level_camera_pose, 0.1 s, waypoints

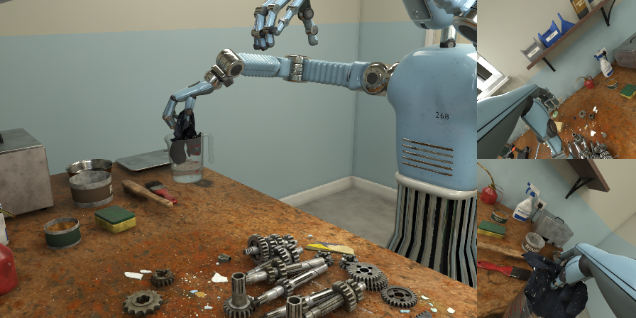R -187 305 1332, 0 100 0, -99 0 -11, 0, tips 15 82 126, 25 91 128, 6 94 127, -11 91 122, -27 93 106. L 93 36 868, 0 100 0, 81 0 59, 108, tips 16 -23 126, 25 -155 127, 6 -155 127, -11 -156 122, -28 -156 103. Camera 1332, -1 30 95, 100 3 0
R453576583500600500401500489000t500500500i500500500m500500500r500500500l500500500 L523509467500600500581500559108t500500500i500500500m500500500r500500500l500500500

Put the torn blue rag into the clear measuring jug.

R454577583500600500401500489000t504521490i496487495m500492497
